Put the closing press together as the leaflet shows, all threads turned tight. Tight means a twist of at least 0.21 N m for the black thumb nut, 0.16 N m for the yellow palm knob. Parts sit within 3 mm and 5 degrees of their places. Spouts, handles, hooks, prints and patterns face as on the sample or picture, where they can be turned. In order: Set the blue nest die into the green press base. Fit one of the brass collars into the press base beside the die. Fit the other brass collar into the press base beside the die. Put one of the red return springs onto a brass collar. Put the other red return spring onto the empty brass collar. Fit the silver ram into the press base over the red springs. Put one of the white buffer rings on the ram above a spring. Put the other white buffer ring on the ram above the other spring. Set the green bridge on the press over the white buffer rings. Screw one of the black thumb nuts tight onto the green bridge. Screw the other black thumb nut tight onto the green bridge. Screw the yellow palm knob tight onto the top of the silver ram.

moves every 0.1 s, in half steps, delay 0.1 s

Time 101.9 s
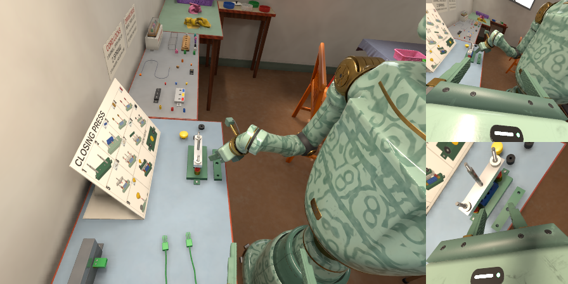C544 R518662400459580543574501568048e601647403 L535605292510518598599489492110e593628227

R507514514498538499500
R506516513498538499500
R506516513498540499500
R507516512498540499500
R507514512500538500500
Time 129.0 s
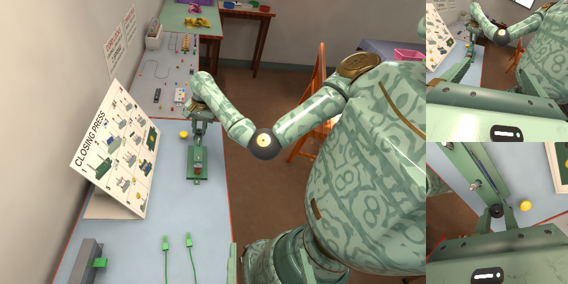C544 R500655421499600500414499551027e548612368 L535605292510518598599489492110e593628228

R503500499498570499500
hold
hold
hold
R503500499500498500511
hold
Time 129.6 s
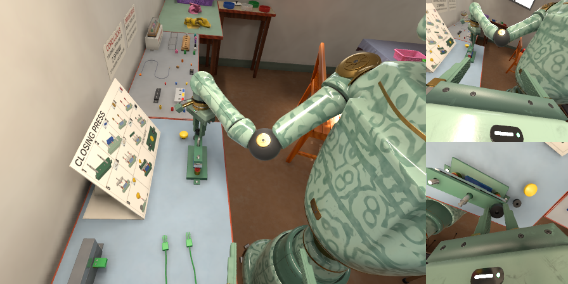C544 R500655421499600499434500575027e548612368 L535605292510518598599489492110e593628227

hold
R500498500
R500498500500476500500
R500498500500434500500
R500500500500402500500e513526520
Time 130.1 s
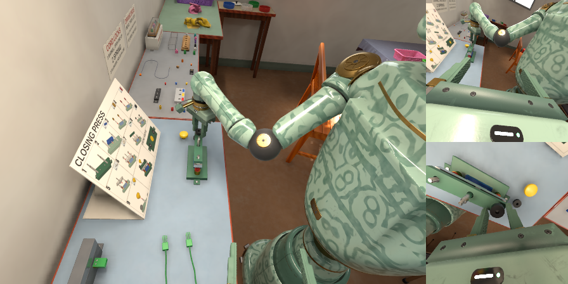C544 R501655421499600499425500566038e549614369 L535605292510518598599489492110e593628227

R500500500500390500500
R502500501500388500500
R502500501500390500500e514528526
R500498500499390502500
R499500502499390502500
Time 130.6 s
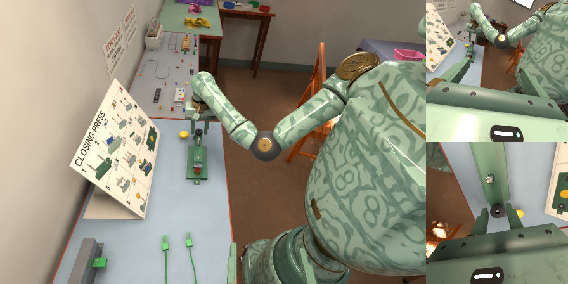C544 R501655421499600500403499474038e553621375 L535605292510518598599489492110e593628228

R500500500500390500500
R502500501500390500500e513522528
R502498501500390500500
R502498501500390500500
R500498500500390500500
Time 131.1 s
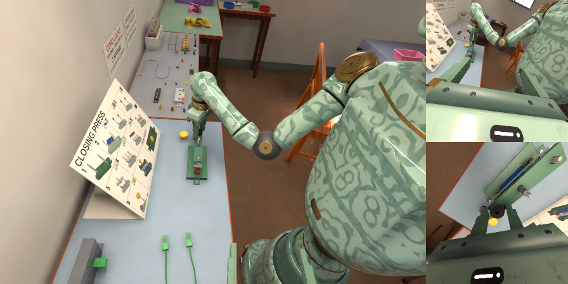C544 R501655421499600500470499405038e556626381 L535605292510518598599489492110e593628228

R500500500500390500500
R500500500500392500500e503506509
R500500500500392500500e500500500
R500500500500390500500e499498497
R502500501500390500500e500500500
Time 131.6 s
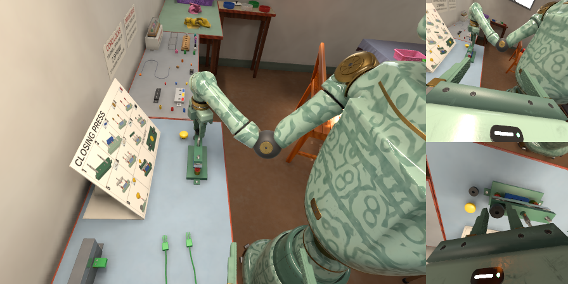C544 R500655421499600500563500422038e557627384 L535605292510518598599489492110e593628227

R502500501500390500500e500500500
R502498501500390500500e500500500
R501498498500390500500e502500501
R500498500500388500500e500500500
R500500500500388500500e500500500
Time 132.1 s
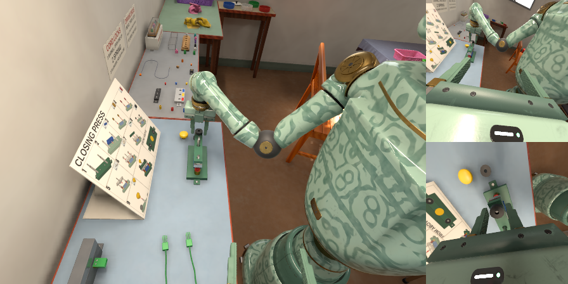C544 R501655421499600499599501511038e557627384 L535605292510518598599489492110e593628228

R502500501500390500500e500502500
R502500501500390500500e501500498
R502498501499390502500e500500500
R500498500499414502500
R500500500500456500500
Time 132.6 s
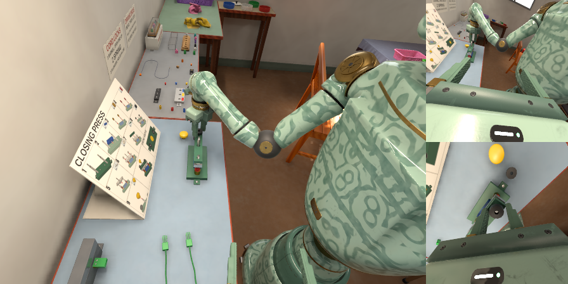C544 R501655421499600499546501589038e557628384 L535605292510518598599489492110e593628227

hold
R501500498500498500500
R503498499500500500486
hold
hold
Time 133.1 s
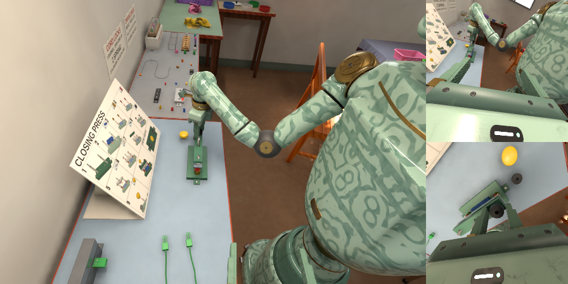C544 R501655421499600499535501594029e557628385 L535605292510518598599489492110e593628227

hold
R500498500500526500494
R500498500500570500500
R500498500500602500500
R502498501500612500500
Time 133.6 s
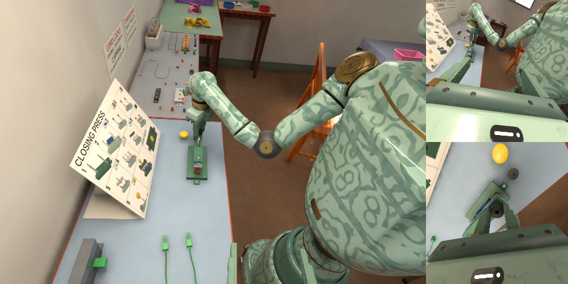C544 R501655421499600499571501571029e556626382 L535605292510518598599489492110e593628227

R502498501500614500500
R502498501498616499500
R502498501498614499500
R502498501498614499500
R502500501498614499500
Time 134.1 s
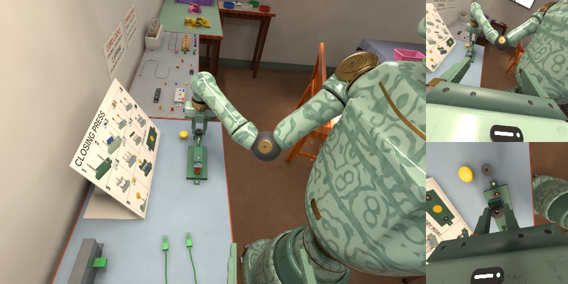C544 R500655421499600499597501475029e552620374 L535605292510518598599489492110e593628227

R502500501498616499500
R502500501498614499500
R502500501499614497500
R503500499499614497500e488476482
R503500499498614499500e494486491
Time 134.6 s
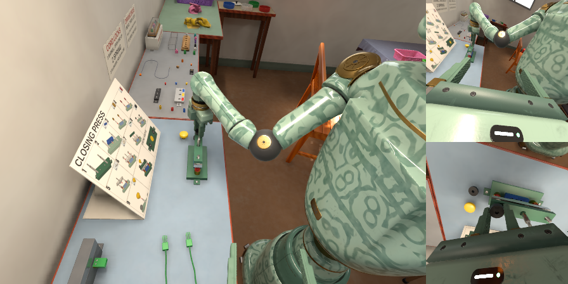C544 R500655421499600500528500404029e549613369 L535605292510517598599489492110e593628228

R503500499498614499500e498494499
R503500499498614499500e499498502
R503500499498614499500e499500502
R503500499498614499500e499500502
R503500499498614499500e500500500
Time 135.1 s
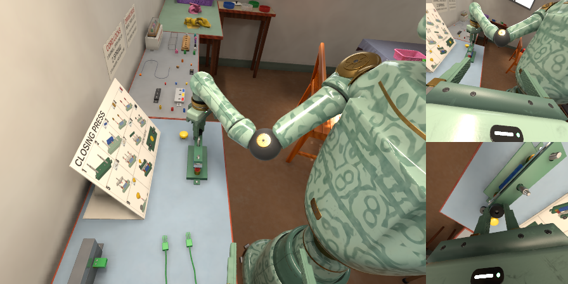C544 R500655421499600500432499427029e548613368 L535605292510518598599489492110e593628228

R503500499498614499500e500500500
R503500499500614500500e500500500
R503500499500614500500e500500500
R503500499500616500500e500502500
R503500499500616500500e500502500
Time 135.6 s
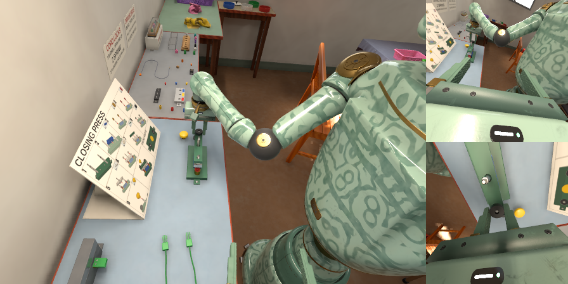C544 R501655421499600500402499521029e548612368 L535605292510518598599489492110e593628228

R501500498500614500500e502502501
R501500498500614500500e502502501
R501500498498614499500e500500500
R501500498498614499500e500500500
R501500498498590499500e500500500
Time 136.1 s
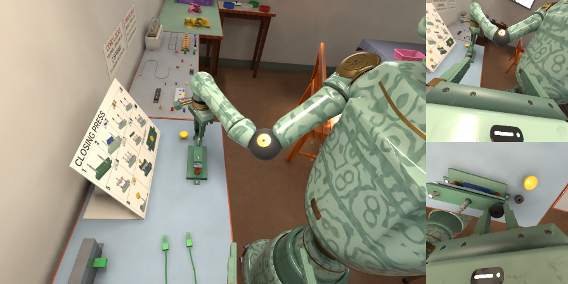C544 R501655421499600500468500595029e548613368 L535605292510518598599489492110e593628228

R501500498498546499500
hold
R500500500500502500500
hold
hold
R500500500500500500510
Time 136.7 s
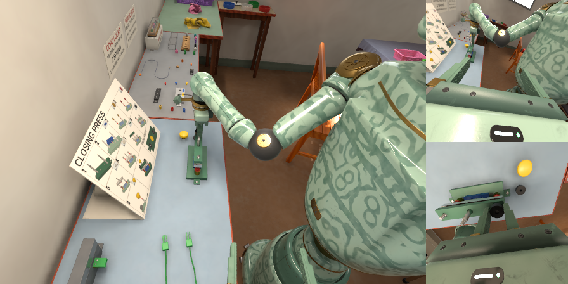C544 R501655421499600500489500599029e548613368 L535605292510518598599489492110e593628227

R500500500500500500509
hold
R502498501
R502498501500474500500
R502498501500430500500
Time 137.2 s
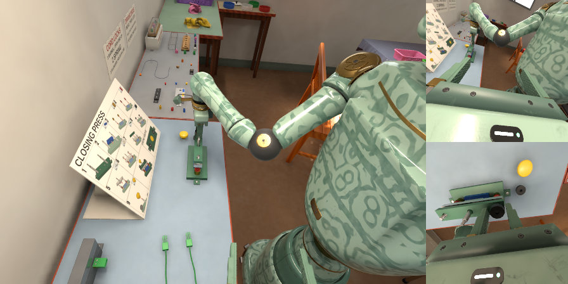C544 R501655421499600500487500599038e549613368 L535605292510518598599489492110e593628227

R502500501500398500500e513526520
R500498500499388502500
R500500500499386502500
R502500501500386500500e514528526
R502500501500386500500
